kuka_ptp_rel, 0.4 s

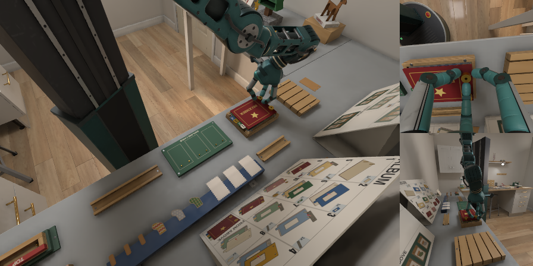R joints -53 40 37 18 -113 27, 311 364 58, -1 0 -100, 88 47 0, 25, tips 0 -21 152, 18 10 152, -18 10 152. Torso joints 836. Base. Camera 367 -233 607, -28 50 -82, 88 47 -1

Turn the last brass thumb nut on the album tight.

PTP_REL {A1 -0.06, A2 0.29, A3 -0.66, A4 -0.03, A5 0.13, A6 -0.38}
GRIP(25.2)
